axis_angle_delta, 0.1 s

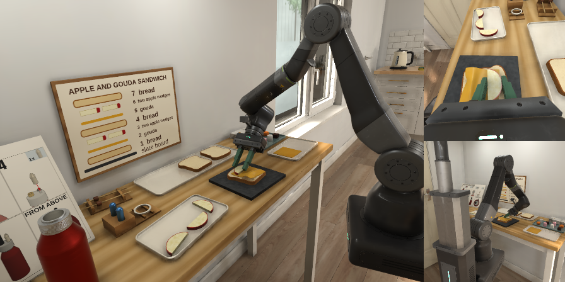R 529 -14 895, 17 71 -68, 97 -23 0, 31. Base. Camera 247 775 1294, 42 -85 -34, -91 -42 -7

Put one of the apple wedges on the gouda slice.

position: 0.0 0.0 0.0; gripper: 3.8
base: 0.0 0.0 0.0
